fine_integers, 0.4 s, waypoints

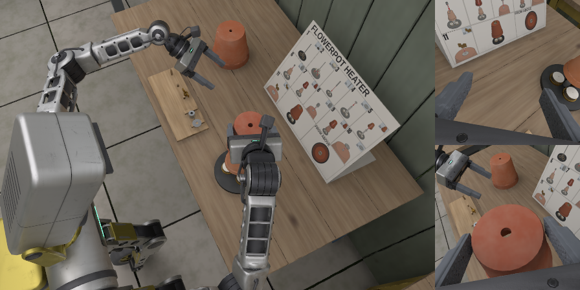R 514 63 332, 31 78 -54, 93 -37 0, 87. L 544 341 199, 58 -58 -57, -71 -70 0, 83. Base. Camera 290 -289 1079, 16 41 -90, 91 -42 -3
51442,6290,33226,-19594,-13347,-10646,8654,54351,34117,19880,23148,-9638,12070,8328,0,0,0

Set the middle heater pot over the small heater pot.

50243,8879,27978,-19557,-13351,-10668,7289,54335,34122,19896,23143,-9639,12076,8328,-19,1,2
